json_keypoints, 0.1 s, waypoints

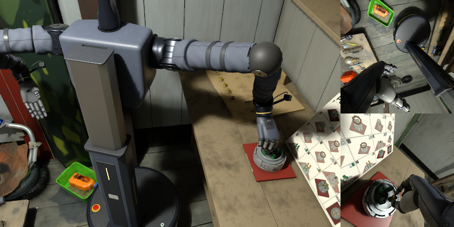R 31 -607 894, 1 0 -100, -89 -45 -1, 6, tips 15 32 125, 15 63 125, 6 43 74, -10 40 65, -21 39 59. L 11 376 912, -63 -77 -9, -1 -11 99, 96, tips 15 12 123, 21 -106 124, 4 -106 125, -13 -107 122, -28 -104 102. Base. Camera -802 -437 1798, 70 19 -69, 25 -97 -1
{"right": {"points": [30.3, -607.2, 1014.4, 42.6, -600.7, 894.5, 19.4, -612.6, 894.3], "thumb": [14.9, 31.8, 124.5], "index": [15.3, 62.6, 125.5], "middle": [6.3, 43.1, 73.5], "ring": [-10.0, 40.4, 65.4], "little": [-21.3, 38.9, 58.8]}, "left": {"points": [86.3, 469.4, 922.7, 10.5, 370.2, 969.5, 11.7, 382.6, 854.2], "thumb": [15.1, 12.0, 123.1], "index": [21.1, -105.7, 124.2], "middle": [4.0, -106.2, 125.3], "ring": [-12.5, -106.9, 121.5], "little": [-28.1, -104.4, 102.2]}, "base": [0.0, 0.0, 0.000]}

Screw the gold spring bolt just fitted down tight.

{"right": {"points": [28.8, -608.1, 1014.3, 39.8, -604.4, 894.4, 19.3, -611.0, 894.2], "thumb": [14.5, 34.6, 124.4], "index": [16.3, 57.6, 125.5], "middle": [6.2, 43.2, 73.6], "ring": [-10.4, 40.5, 65.7], "little": [-20.7, 38.8, 60.1]}, "left": {"points": [86.4, 468.8, 922.3, 10.5, 369.9, 969.3, 12.7, 381.3, 853.9]}, "base": [0.1, 0.0, 0.001]}
